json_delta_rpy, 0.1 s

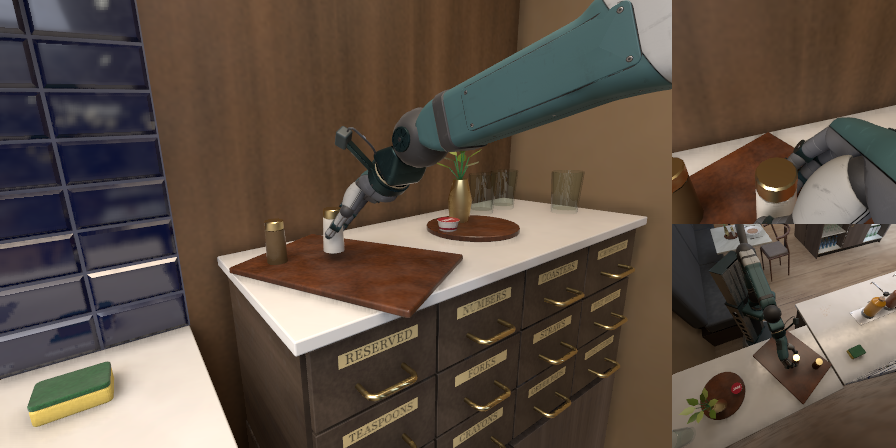R 519 -403 69, 64 6 -77, 8 -100 -1, 29, tips 15 24 124, 21 67 125, 4 69 125. Camera 355 189 228, 25 -94 -24, -97 -25 -5

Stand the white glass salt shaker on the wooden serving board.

{"arm": {"position": {"x": 0.0, "y": 0.0, "z": -5.0}, "grip": 0.15}}
